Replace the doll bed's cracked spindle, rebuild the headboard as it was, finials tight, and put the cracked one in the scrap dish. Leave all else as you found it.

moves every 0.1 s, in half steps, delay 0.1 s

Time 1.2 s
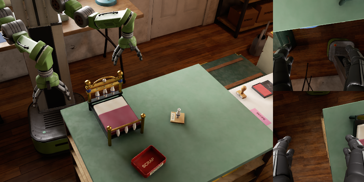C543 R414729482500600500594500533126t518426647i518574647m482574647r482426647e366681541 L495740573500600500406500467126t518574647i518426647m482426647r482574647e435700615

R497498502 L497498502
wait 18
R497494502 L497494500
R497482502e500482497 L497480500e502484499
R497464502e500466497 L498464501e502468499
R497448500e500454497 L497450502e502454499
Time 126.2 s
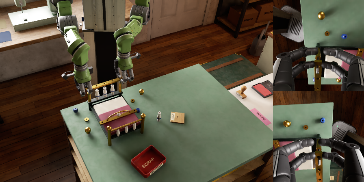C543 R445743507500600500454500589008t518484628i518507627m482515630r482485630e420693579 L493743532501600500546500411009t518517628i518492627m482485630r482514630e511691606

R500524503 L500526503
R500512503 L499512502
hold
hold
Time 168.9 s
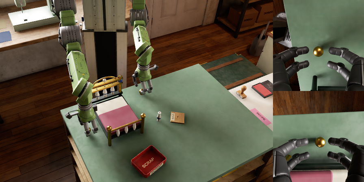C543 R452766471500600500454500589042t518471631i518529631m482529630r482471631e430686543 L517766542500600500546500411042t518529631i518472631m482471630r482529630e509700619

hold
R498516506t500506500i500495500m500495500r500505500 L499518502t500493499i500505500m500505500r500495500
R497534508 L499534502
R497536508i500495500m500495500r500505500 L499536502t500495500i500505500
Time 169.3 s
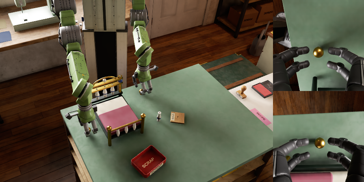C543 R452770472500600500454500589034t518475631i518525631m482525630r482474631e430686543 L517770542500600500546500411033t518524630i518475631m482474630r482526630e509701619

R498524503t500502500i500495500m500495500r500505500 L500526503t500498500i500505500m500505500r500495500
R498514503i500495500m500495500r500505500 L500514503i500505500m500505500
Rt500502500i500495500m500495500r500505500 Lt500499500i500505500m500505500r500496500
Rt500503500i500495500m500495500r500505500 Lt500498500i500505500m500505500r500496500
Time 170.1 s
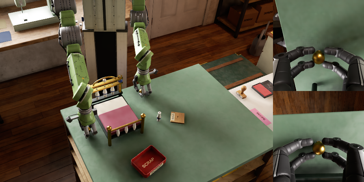C543 R452774472500600500454500589016t518483631i518514631m482514630r482486631e430686542 L517774542500600500546500411016t518518631i518486631m482485630r482516630e509702619

Rt500504500i500495500m500495500r500505500 Lt500496500i500505500m500505500r500496501
Rt500504500i500495500m500495500r500505500 Lt500496500i500505500m500505500r500495500
Rt500505500i500499500m500495500r500503500 Lt500496500i500505500m500505500r500495500
Rt500505500i500501500m500501500r500500499 Lt500496500i500501500m500499500r500499500
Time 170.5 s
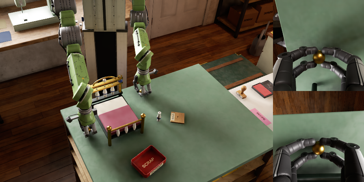C543 R452773472500600500454500589007t518487631i518510631m482509631r482490631e430686542 L517773542500600500546500411005t518513631i518491631m482490631r482512631e509702619

Rt500501498i500496498m500497498r500504497 L499500502t500498500
Rt500504496i500489494m500491494r500510494 Lt500497498i500506497m500506497r500494497
Rt500507494i500484490m500486491r500514492 Lt500494496i500512493m500513494r500488494
Rt500509495i500485491m500486492r500514492 Li500512493r500488494
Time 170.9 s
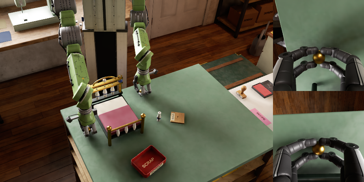C543 R452774472500600500454500589001t518490629i518507629m482507629r482492629e430686542 L517774542500600500546500411000t518510630i518494630m482492630r482510630e509702619

Lt500495497i500510494m500510495
Rr500514493 L499496502500498500500t500495497i500510494m500510494r500489494
R499484502500498500500m500487493 L499478502500482500500t500494497
R499468502500494500500t500508496 L499456502500462500500i500511494m500510494
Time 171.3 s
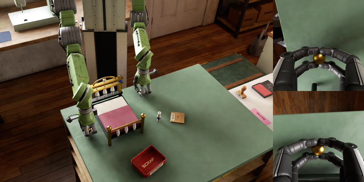C543 R452774472500600500454500589000t518491629i518506629m482506629r482493629e430686542 L517773542500600500548500412000t518509629i518495630m482494630r482509630e509702619

R499450502498480499500 L499436502500430500500m500511494r500488494
R499436504498466499500 L498428503500402500500t500493496i500513493m500512493r500487493
R498424503500454500500 L498424503500384500500t500492496i500514492m500514492r500486492
R499418502502450501500t500508495i500486492m500486492r500514492 L499424502500380500500t500492495i500514491m500514491r500485491
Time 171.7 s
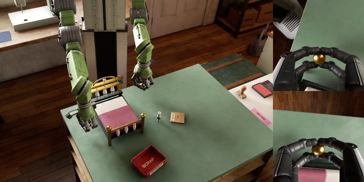C543 R452761472501600499436501577000t518491630i518506629m482506629r482493630e429687546 L517759542500600500591500459000t519509629i518496630m482494630r482508630e509697620

R499416502502448501500 L499426502500380500500
R500416503500448500500e501488498 L499426502500380500500t500492495e501472491
R500416507500444500500e500498500 L497426500500380500500e501478488
R498416513500440500500e501502498 L496430499500380500500e502478487
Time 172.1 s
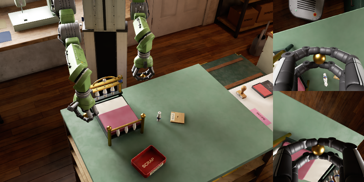C543 R452744473501600499412501548000t518491630i518506630m482506630r482493630e428685547 L517743542501600499591500541000t519508629i518496630m482495630r482508630e509691619

R497422528502436501500e500502500 L488436496502380501500e503476485
R497432542502432501500 L480444493500380503500
R498448560500432500500e498500516 L471454492500380500500e505486479
R496462574500434500500 L464462488500380500500
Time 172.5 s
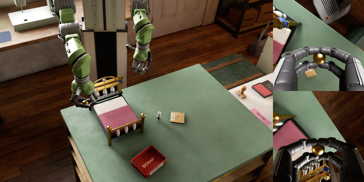C543 R451730480501600500400501503000t518491630i518506630m482506630r482493630e428686552 L513732541500600500530500595000t519508629i518496630m482495630r482508630e510685616

R494478582500438500500e492508534 L456472483500380500500e506502472
R495490585502442501500e495510531 L448480479499380502500e505506466
R496500584502446501500e496514529 L440488476500380500500e502508464
R495502581499448502500e494514532 L436494473500380500500e500496463
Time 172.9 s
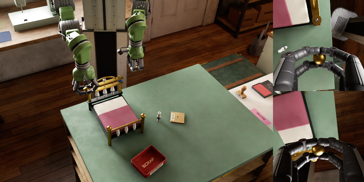C543 R451727496500600500407500462000t518491630i518506630m482506630r482493630e425690564 L503728536501600500449500586000t519508629i518496630m482495630r482508630e511686610

R496502574500456500500 L433498473499382502500
R497502562500464500500 L433498473497384500500
R495506544500472500500 L447500481497402500500e491504469
R497512528502478501500 L462504487497424500500e493516475
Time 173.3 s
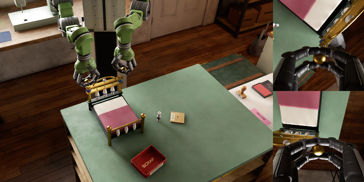C543 R450727508501600499420500441000t518491630i518506630m482506630r482493630e423692574 L491728531501600501405501532000t519508629i518496630m482495630r482508630e511682605

R499510514502488501500 L482506494499456502500
hold
hold
hold
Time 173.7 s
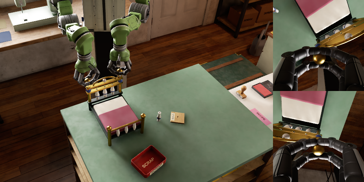C543 R450729510500600500424500435000t518491630i518506630m482506630r482493630e422691578 L488729530500600500400500506000t519508629i518496630m482495630r482508630e510684601

R499502502e501496498 L500502503
R499504502e501494498 L500506503
R500506500e501496498 L502508501
R500506500e500498500 L500506500
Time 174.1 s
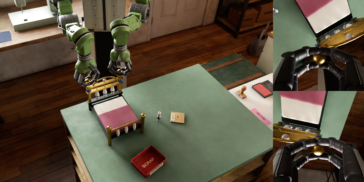C543 R450730510500600500424500435000t518491630i518506630m482506630r482493630e422690578 L488730530500600500400500506000t519508629i518496630m482495630r482508630e510685602

R499506502e500498500 L499504502
R499504502500508500500 L499504502500508500500
R500502503500548500500 L499502502500548500500
R500500503500594500500 L500500500500594500500
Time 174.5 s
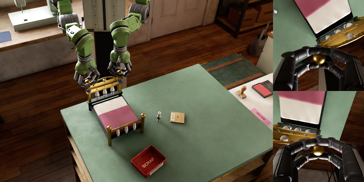C543 R450731510500600500417500445000t518491630i518504629m482506630r482494630e421691578 L488731530500600500402500518000t519508629i518496630m482495630r482508630e510686601

R499500502501622498500 L500500500500622500500
R500500503501628498500 L500500500500628500500
R500500503500628500500 L499500502500628500500
R500500503500628500500 L499500502500628500500e500504497
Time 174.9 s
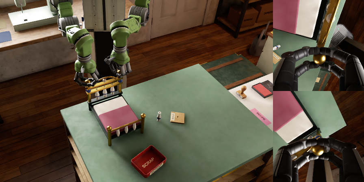C543 R450731510501600500401501517000t518491630i518504629m482506630r482494630e422693577 L488731529500600500441500581000t519508629i518496630m482495630r482508630e509689601

R500500503500628500500 L499500502500628500500e500494500
R502500501500628500500 L499500502500628500500
R502500501502628501500 L498500503500628500500e500502497
R502500501503628500500 L498500503501628498500
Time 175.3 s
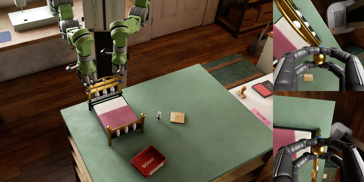C543 R450731510500600500463500593000t518491630i518504629m482506630r482494630e422697576 L488731529500600500538500593000t519508629i518496630m482495630r482507630e509690600

R502500501500628500500 L498500503501628498500e500498500
R502500501500628500500 L499500504500628500500e500496503
R502500501500628500500 L499500504500628500500
R502500501501628498500 L499500504500628500500e500502500
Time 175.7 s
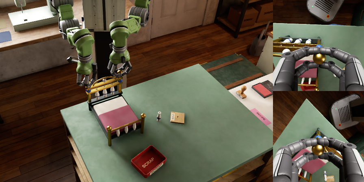C543 R450731510500600500539500592000t518491630i518504629m482506630r482494630e422697576 L487731530500600500592500539000t519508629i518496630m482495630r482507630e509689601

R500500500500628500500 L499500504500628500500e500498500
R500500500500628500500 L502500504500628500500e500496503
R500500500500628500500 L502500504500628500500e502498501
R500500500501626498500 L502500504500628497500e502498501
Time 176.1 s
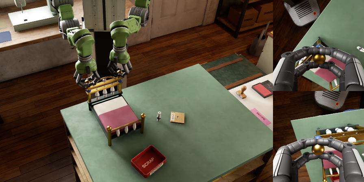C543 R450731510500600500597500526000t518491630i518504629m482506630r482494630e422697576 L487731530499600500587500452000t519508629i518496630m482495630r482507630e509689601

R500500500500628500500 L502500504498628499500
R500500500500628500500 L503500502500628500500e500504500
R500500500500628500500 L503500502500626500500e500500500
R500500500501628498500 L503500502498628499500
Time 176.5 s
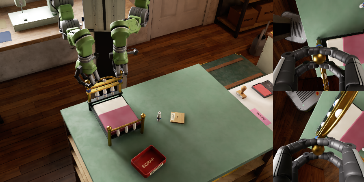C543 R450731510500600500581500441000t518491630i518504629m482506630r482494630e422697576 L488731530500600500516500401000t519508629i518496630m482495630r482508630e509690601

R499500502500626500500 L502500501498628499500
R499500502500628500500 L502500501500628500500
R499500502500628500500 L502500501500628500500
R499500502500618500500 L502500501500618500500
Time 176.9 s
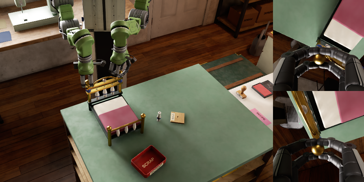C543 R450731510500600500503500400000t518491630i518504629m482506630r482494630e422697576 L488731530500600500433500426000t519508629i518496630m482495629r482508630e509692600

R499500502500578500500 L502500501500576500500
L502500501500532500500
hold
hold
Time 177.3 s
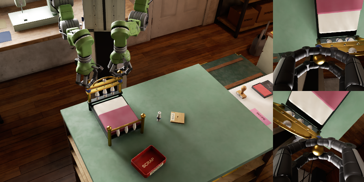C543 R450731510500600500459500409000t518491630i518504629m482506630r482494630e422697576 L488731530500600500407500464000t519508629i518496630m482495629r482508630e509695599

R500498500 L500498503500500500500
hold
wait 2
R500498503t500509495r500515491 L499498502m500513492
Rt500506496i500492494m500491493r500510493 L499498502500496500500t500495497i500509494m500509494r500489494
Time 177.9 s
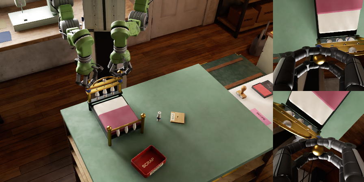C543 R450731510500600500459500409000t518491630i518504629m482505630r482494630e422697576 L488731530500600500407500464000t519508629i518496630m482495629r482508630e509695599

Rt500499499i500502498m500501498r500500498 L499496502t500502499i500498498m500498498r500500498
R500496503500492500500t500492501i500511501m500510500r500491500 L497496500500490500500t500509502i500488501m500489501r500508501
R500494503500450500500t500491501i500513501m500512501r500489501e498480503 L497496500497450500500t500510502i500486501m500487501r500510501
R500494503500404500500t500492502i500513502m500512502r500489502e496464509 L499494502497404500500t500509502i500487501m500488501r500511501
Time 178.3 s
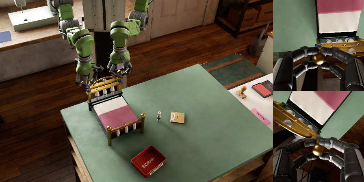C543 R450731510500600500471500404012t518485630i518513630m482513630r482487630e422695576 L488731530500600500413500452012t519515631i518487630m482487630r482513630e509694599

R500498503500378500500t500497500i500507501m500506501r500493501 L500496503500378500500t500503500r500506500e503466510
R500498503500374500500i500501500m500501500r500498500 L500498503500374500500i500498500m500498500r500502500
R500498500498374499500t500501500m500499500 L500498503500372500500t500499499i500501500m500501500r500499500
R499500502500374500500r500501500 L499500502500372500500t500499500
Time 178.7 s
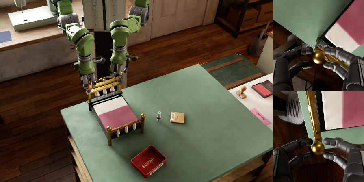C543 R450730510500600500546500411021t518482630i518519631m482519631r482481631e422690578 L488731530500600500470500404021t519519631i518481630m482481630r482519630e509689601

R499500502500374500500r500501500 L500500500500374500500
R500500503500372500500e498472506 L499500502498372499500e502484504
R499498502498372499500 L500498503498372499500e500494503
R499498502500372500500 L499498504499372502500e500500500
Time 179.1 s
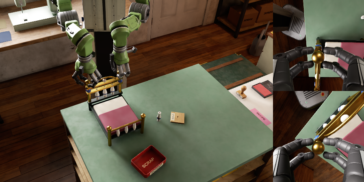C543 R450731510501600500600499492020t518482631i518518630m482518631r482482631e421685579 L488731530501600500566500425019t519518631i518482630m482482630r482518630e510684602

R499498502499374502500 L500498503499374502500e500500500
R500498503499374502500 L499500502500374500500e500498500
R500500503500374500500 L499500502500372500500e500498497
R499498502500372500500e499492502 L499498502500372500500e498498499
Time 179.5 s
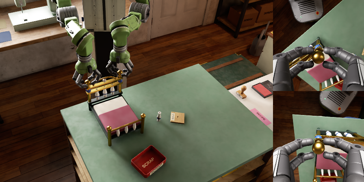C543 R450730510500600500577500564020t518482631i518518630m482518631r482482631e421681580 L488731530500600500600500492019t519518631i518482630m482482630r482518630e510684602

R499500502498372499500 L500498503500372500500e500504500
R499498502498372499500e500502500 L500498503500372500500e500502500
R500498503500374500500e501504498 L499500502499372502500e500498500
R500500503500372500500e501506498 L499500502500372500500e500498500
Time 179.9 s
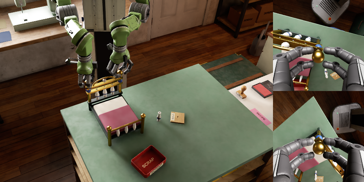C543 R450731510500600500486500599020t518482631i518518630m482518631r482482631e421680580 L488731530500600500559500581019t519518631i518482630m482482630r482518630e510684602

R500498500500372500500 L500498503500374500500e498502499
R499498502500372500500e500498500 L502498501500372500500e500500500
R499498502497372500500e500506500 L499500502500372500500e500498500
R500500503498372499500 L499500502500372500500e500504500
